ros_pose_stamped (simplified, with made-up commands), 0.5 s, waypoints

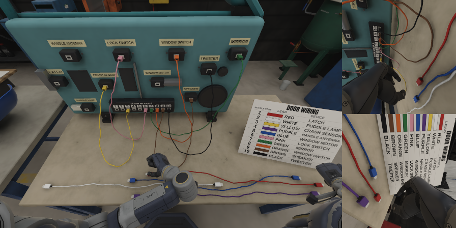R 301 -680 83, 1 -70 -71, 100 1 0, 14, tips 15 26 124, 15 67 126, 6 43 74, -10 40 66, -21 39 60. L 344 88 84, -1 71 -70, -100 -1 0, 14, tips 15 -26 124, 15 -67 125, 7 -43 74, -10 -40 66, -22 -39 59. Base. Head 0 48. Camera 111 -9 710, 67 0 -74, 0 -100 -1
right_pose: {position: {x: 0.3010, y: -0.6802, z: 0.0833}, orientation: {x: 0.649, y: 0.659, z: -0.267, w: 0.270}}
right_gripper: {position: 0.0140}
right_thumb: {thumb_x: 0.0153, thumb_y: 0.0262, thumb_z: 0.1241}
right_index: {index_x: 0.0152, index_y: 0.0670, index_z: 0.1256}
right_middle: {middle_x: 0.0064, middle_y: 0.0434, middle_z: 0.0741}
right_ring: {ring_x: -0.0098, ring_y: 0.0402, ring_z: 0.0658}
right_little: {little_x: -0.0214, little_y: 0.0388, little_z: 0.0597}
left_pose: {position: {x: 0.3445, y: 0.0880, z: 0.0836}, orientation: {x: -0.655, y: 0.649, z: 0.276, w: 0.272}}
left_gripper: {position: 0.0139}
left_thumb: {thumb_x: 0.0146, thumb_y: -0.0263, thumb_z: 0.1238}
left_index: {index_x: 0.0150, index_y: -0.0672, index_z: 0.1254}
left_middle: {middle_x: 0.0067, middle_y: -0.0431, middle_z: 0.0742}
left_ring: {ring_x: -0.0096, ring_y: -0.0401, ring_z: 0.0662}
left_little: {little_x: -0.0217, little_y: -0.0394, little_z: 0.0592}
base: {forward: 0.0000, left: 0.0000, turn_left: 0.000}
head: {pan: 0.000, tilt: 0.838}

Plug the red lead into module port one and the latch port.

right_pose: {position: {x: 0.3009, y: -0.6760, z: 0.0864}, orientation: {x: 0.648, y: 0.659, z: -0.269, w: 0.271}}
right_thumb: {thumb_x: 0.0154, thumb_y: 0.0262, thumb_z: 0.1240}
right_index: {index_x: 0.0150, index_y: 0.0670, index_z: 0.1249}
right_middle: {middle_x: 0.0063, middle_y: 0.0434, middle_z: 0.0742}
right_ring: {ring_x: -0.0099, ring_y: 0.0401, ring_z: 0.0659}
right_little: {little_x: -0.0207, little_y: 0.0388, little_z: 0.0591}
left_pose: {position: {x: 0.3447, y: 0.0922, z: 0.0834}, orientation: {x: -0.656, y: 0.649, z: 0.275, w: 0.271}}
left_gripper: {position: 0.0137}
left_thumb: {thumb_x: 0.0145, thumb_y: -0.0262, thumb_z: 0.1239}
left_index: {index_x: 0.0146, index_y: -0.0668, index_z: 0.1253}
left_middle: {middle_x: 0.0066, middle_y: -0.0433, middle_z: 0.0734}
left_ring: {ring_x: -0.0096, ring_y: -0.0400, ring_z: 0.0662}
left_little: {little_x: -0.0215, little_y: -0.0394, little_z: 0.0592}
base: {forward: -0.0005, left: -0.0030, turn_left: 0.001}
head: {pan: 0.004, tilt: 0.837}
